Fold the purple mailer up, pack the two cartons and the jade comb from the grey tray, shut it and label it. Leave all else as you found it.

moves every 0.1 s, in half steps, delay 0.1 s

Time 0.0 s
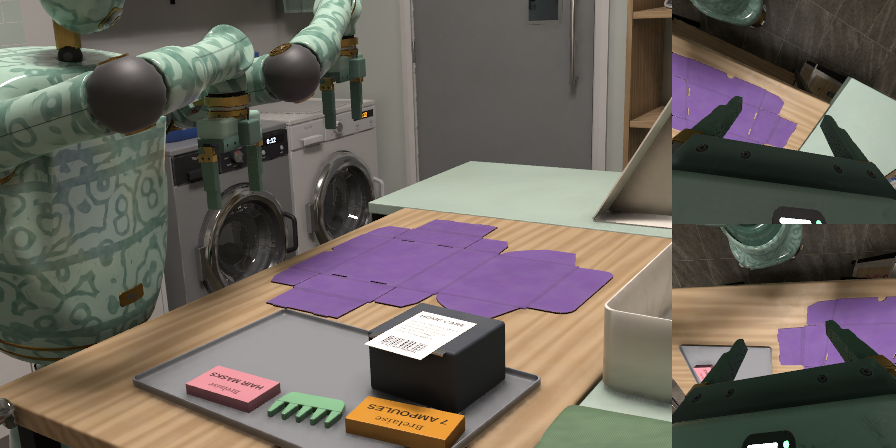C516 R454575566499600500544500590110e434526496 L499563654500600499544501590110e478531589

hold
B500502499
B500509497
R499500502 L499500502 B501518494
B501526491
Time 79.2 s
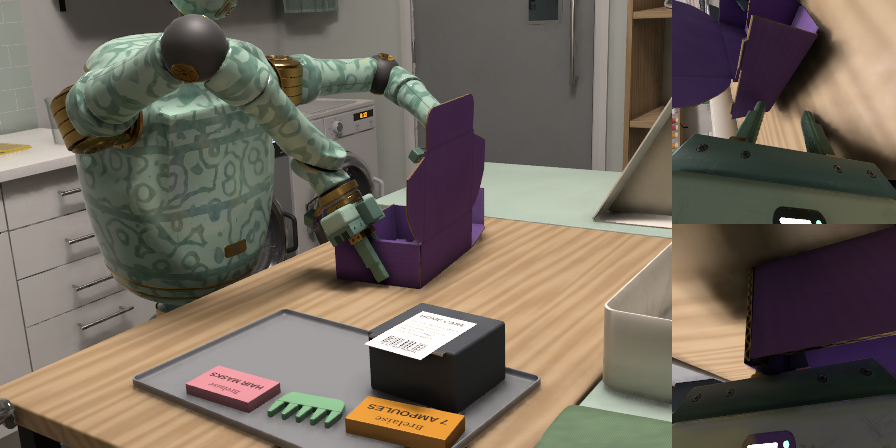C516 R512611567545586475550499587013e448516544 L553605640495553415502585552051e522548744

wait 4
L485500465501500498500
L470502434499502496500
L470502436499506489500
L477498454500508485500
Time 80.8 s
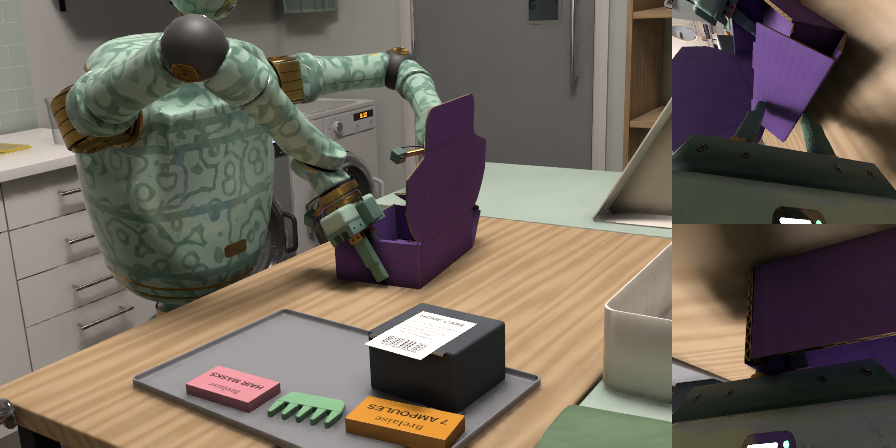C516 R512611567545586475550499586013e448516544 L543597619495551414525584549051e531544733

L479492461526500486500e526470451
L485500471534500482500
L493506479539498479500
L495510486539500477500
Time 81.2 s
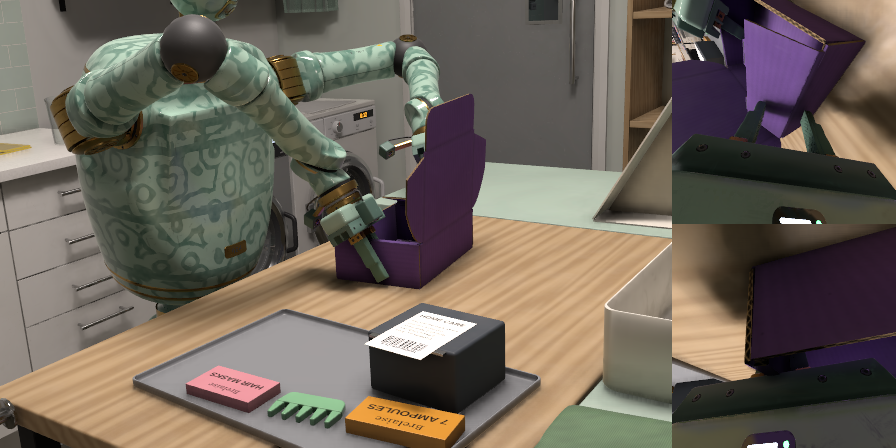C516 R512611567545586475550499586013e448516544 L538595611502570428536566566051e538534718

L495516488539500479500
L496520491541500480500
L498528491546500477500
L498536491550500474500
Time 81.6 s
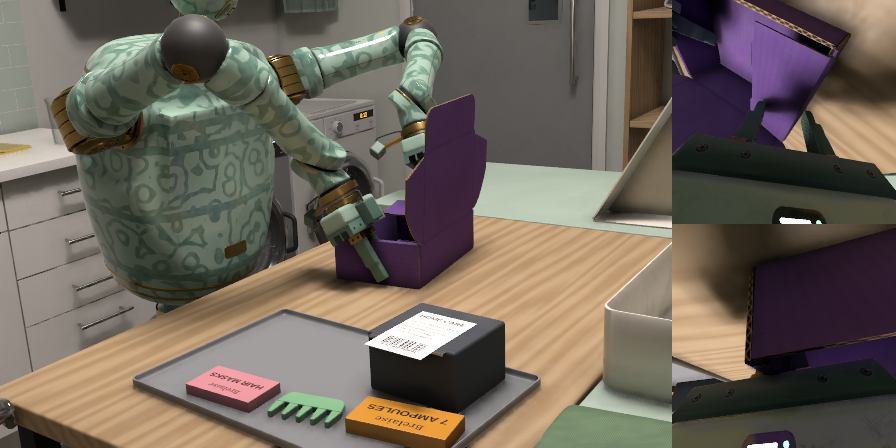C516 R512611567545586475550499586013e448516544 L538598610517587454545535582051e540523699

L499538496546500477500
L502538501534500482497
L504532507519500491500
L506522510
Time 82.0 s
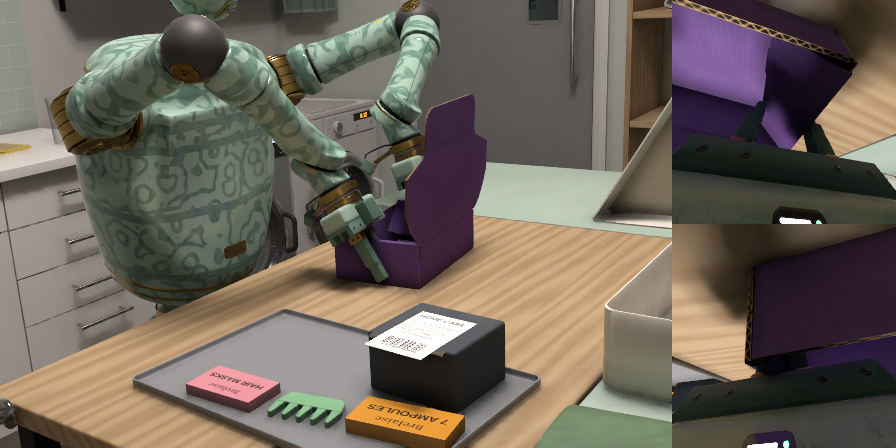C516 R512611567545586475550499586013e448516545 L538606609532593481547502588048e538518680

L504514509
hold
hold
L500500500500500500503
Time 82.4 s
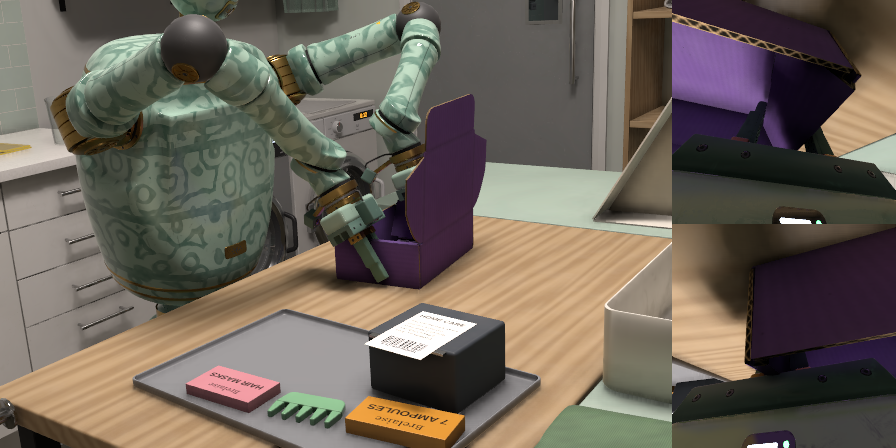C516 R512611567545586475550499586013e448516544 L538608611532593482547501588048e539519680

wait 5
L502500501
hold
hold
L503500503497500495494
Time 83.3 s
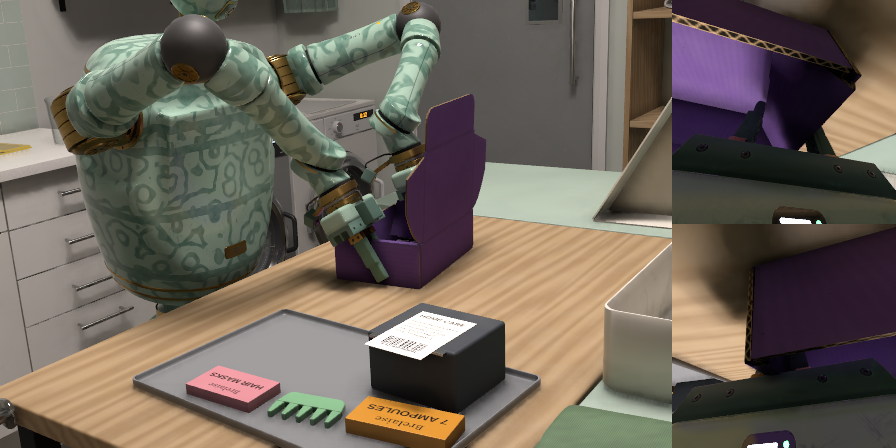C516 R512611567545586475550499587013e448516544 L538608611532593482547501588051e539519680

L505500505495500488500
L507500506493500486500
L504500507493500488494
L502502507493500488500
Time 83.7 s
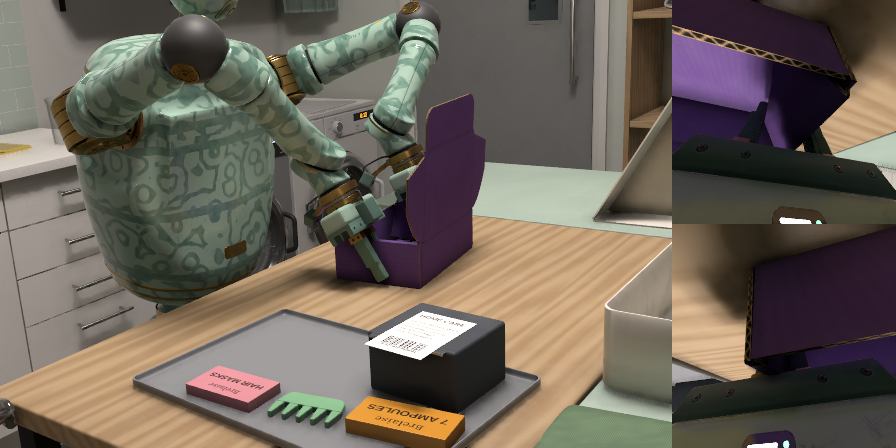C516 R512611567545586475550499587013e448516544 L539608612539589478548501588040e539519681

L503502505493500486494
L503504505495498486500
L503504505495498488494
hold
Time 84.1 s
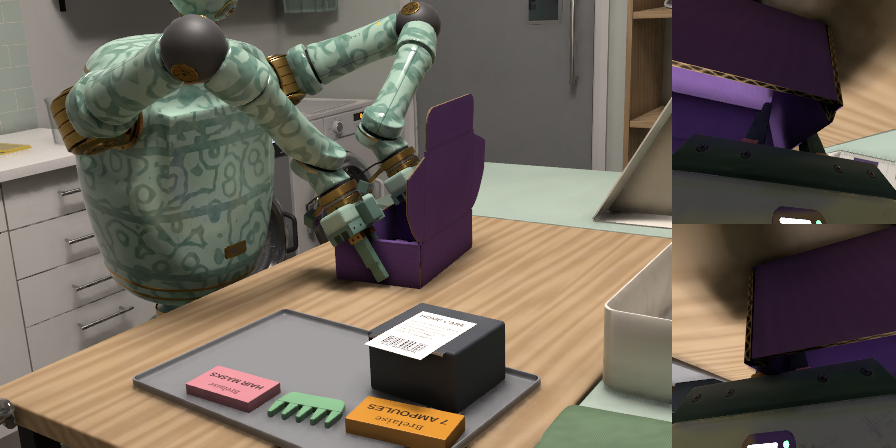C516 R512611567545586475550499587013e448516544 L539608612547584474547501588034e539519680

L503504503501500498494
Le498498493
L503504503502500501494
hold
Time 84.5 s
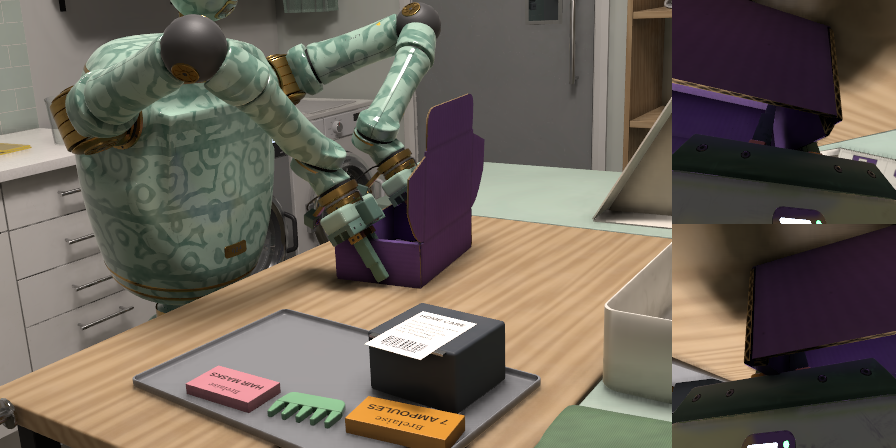C516 R512611567545586475550499587013e448516545 L539608612549582472548501588024e539519680

L502502501502500501494
hold
L501502498500498500494
hold
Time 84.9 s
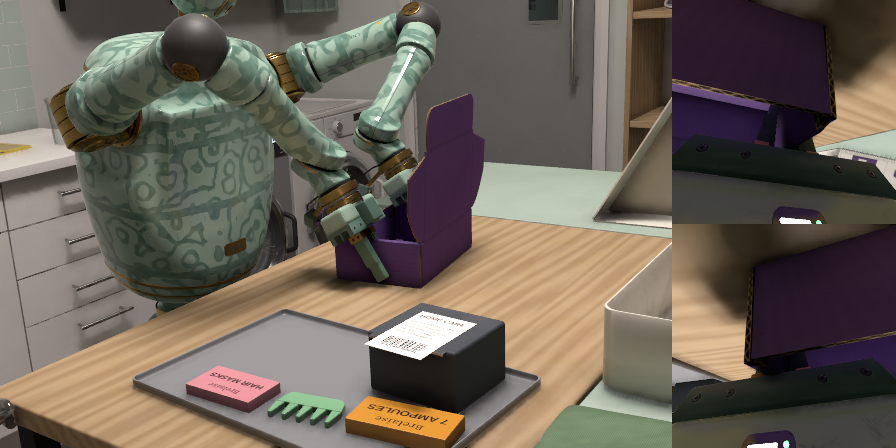C516 R512611568545586475550499587013e448516545 L540608613549583472547501588017e539519680

hold
hold
L499502496501500498494
L501500498
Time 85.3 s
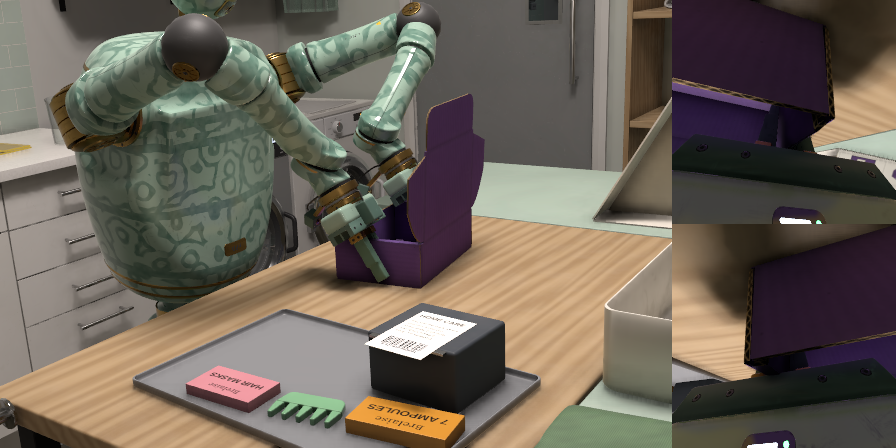C516 R512611568545586475550499587013e448516545 L540608613549582472547501588014e539519680

hold
L501500498
L501500498502500501496
L499500498502500501505
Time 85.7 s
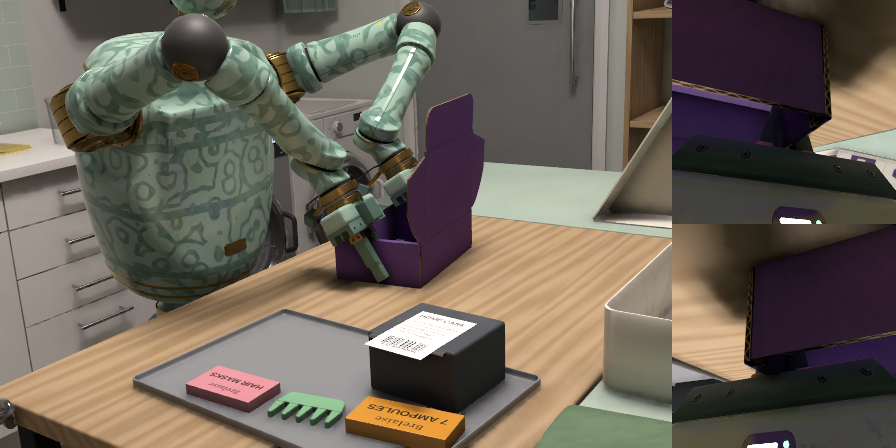C516 R512611567545586475550499587013e448516545 L540608614549582472547501588012e539519681

hold
L499500496
hold
hold
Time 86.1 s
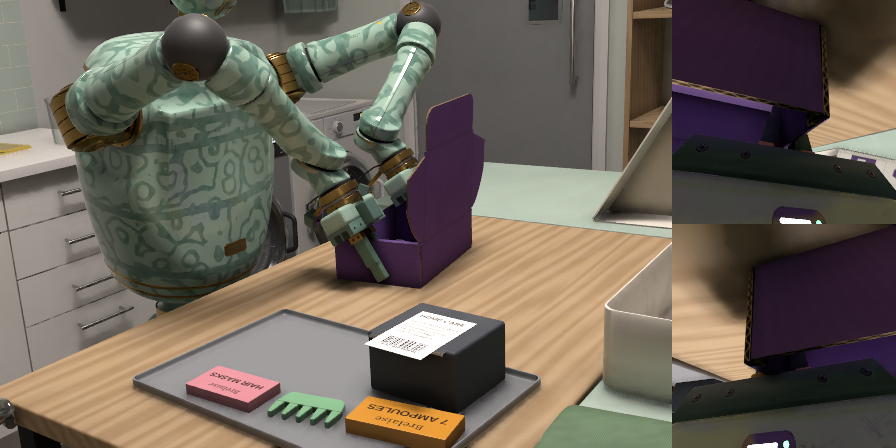C516 R512611568545586475550499587013e448516545 L540608614549583472548501588011e539519681

hold
L499500498
L500500500
hold
